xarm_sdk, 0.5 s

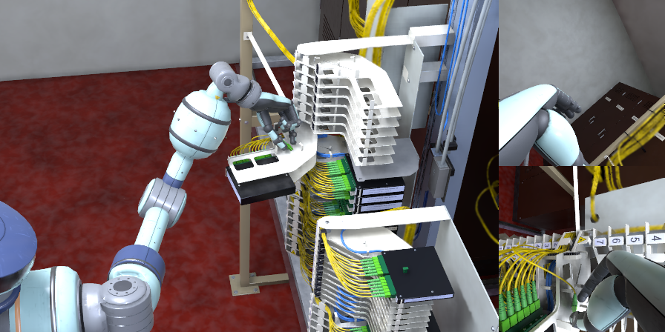R 460 -618 1106, -57 -34 -75, 60 -79 -10, 7, tips 15 31 124, 15 63 125, 6 43 74, -10 40 66. L 513 113 1167, 21 -98 5, -96 -22 -20, 96, tips 15 12 123, 21 -106 124, 4 -106 125, -13 -107 122. Camera -992 -296 2306, 75 -12 -65, -15 -99 1
right.set_servo_cartesian([460.4, -618.0, 1106.3, -172.2, 40.9, 42.3])
right.set_gripper_position(63)
right.move_thumb(14.7, 31.0, 124.3)
right.move_index(15.3, 62.6, 125.1)
right.move_middle(6.4, 43.5, 74.0)
right.move_ring(-10.1, 40.4, 65.8)
left.set_servo_cartesian([512.7, 113.3, 1167.3, -76.6, -78.2, 179.1])
left.set_gripper_position(850)
left.move_thumb(15.0, 12.0, 123.1)
left.move_index(21.1, -105.6, 124.2)
left.move_middle(4.0, -106.2, 125.3)
left.move_ring(-12.6, -106.9, 121.5)

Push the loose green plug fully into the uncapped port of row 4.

right.set_servo_cartesian([460.2, -617.7, 1106.7, -171.7, 33.3, 42.0])
right.set_gripper_position(67)
right.move_thumb(14.8, 30.8, 124.4)
right.move_index(15.3, 63.7, 126.1)
right.move_middle(6.4, 43.6, 73.1)
right.move_ring(-10.1, 40.6, 65.7)
left.set_servo_cartesian([513.4, 113.1, 1167.0, -76.6, -78.2, 179.1])
